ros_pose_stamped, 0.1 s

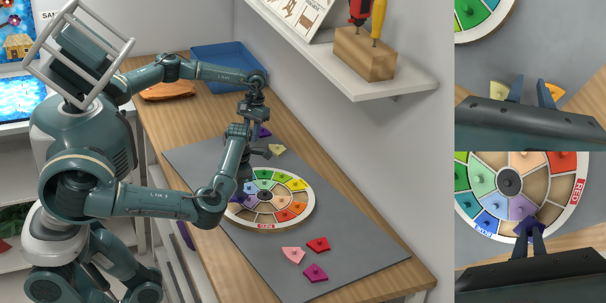R 451 93 90, 2 6 -100, 26 -96 -5, 11. L 518 427 74, -8 -12 -99, -72 69 -3, 28. Base. Camera 322 -1343 1179, 5 83 -55, 100 -6 1
right_pose: {position: {x: 0.4508, y: 0.0932, z: 0.0898}, orientation: {x: -0.991, y: -0.131, z: -0.012, w: 0.027}}
right_gripper: {position: 0.0114}
left_pose: {position: {x: 0.5182, y: 0.4274, z: 0.0737}, orientation: {x: 0.392, y: -0.918, z: 0.039, w: 0.058}}
left_gripper: {position: 0.0284}
base: {forward: 0.0000, left: 0.0000, turn_left: 0.000}

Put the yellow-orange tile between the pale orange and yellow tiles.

right_pose: {position: {x: 0.4358, y: 0.1361, z: 0.0867}, orientation: {x: -0.960, y: -0.276, z: -0.024, w: 0.037}}
right_gripper: {position: 0.0004}
left_pose: {position: {x: 0.5007, y: 0.4820, z: 0.0712}, orientation: {x: 0.323, y: -0.944, z: 0.024, w: 0.063}}
base: {forward: 0.0000, left: -0.0001, turn_left: 0.000}
